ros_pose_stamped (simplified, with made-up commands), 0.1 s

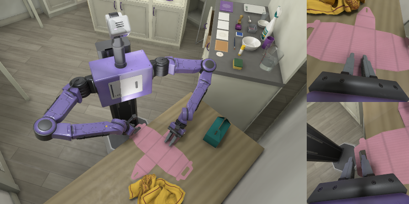R 279 -14 836, -25 51 -82, 90 44 0, 24. L 449 149 840, 31 -64 -71, -90 -44 -1, 24. Base. Camera 867 -153 1916, -55 24 -80, 37 93 3
right_pose: {position: {x: 0.2790, y: -0.0139, z: 0.8358}, orientation: {x: -0.505, y: -0.810, z: -0.158, w: 0.255}}
right_gripper: {position: 0.0241}
left_pose: {position: {x: 0.4493, y: 0.1492, z: 0.8398}, orientation: {x: 0.782, y: -0.491, z: 0.327, w: 0.201}}
left_gripper: {position: 0.0242}
base: {forward: 0.0000, left: 0.0000, turn_left: 0.000}

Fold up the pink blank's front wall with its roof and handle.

right_pose: {position: {x: 0.2791, y: -0.0138, z: 0.8347}, orientation: {x: -0.505, y: -0.809, z: -0.158, w: 0.255}}
right_gripper: {position: 0.0211}
left_pose: {position: {x: 0.4494, y: 0.1493, z: 0.8357}, orientation: {x: 0.783, y: -0.491, z: 0.325, w: 0.201}}
